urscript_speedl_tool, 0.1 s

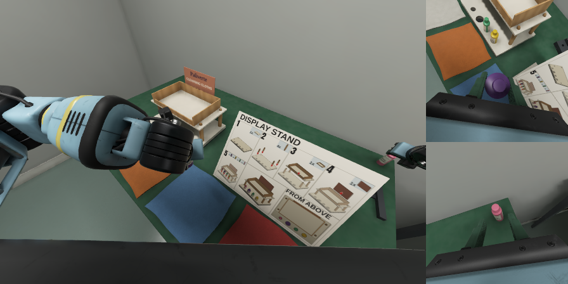R 763 470 347, 53 68 50, 69 0 -73, 48. L -86 344 266, -7 81 58, 99 1 12, 42. Base. Camera 1372, 0 74 67, 100 0 0

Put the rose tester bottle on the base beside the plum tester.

speedl(in_tool([0.000, 0.000, 0.000, 0.00, 0.00, 0.00]), a=5) # right
rq_move(144) # right
speedl(in_tool([0.000, 0.000, 0.000, 0.00, 0.00, 0.00]), a=5) # left
rq_move(190) # left
set_base([0.000, 0.000, 0.00])
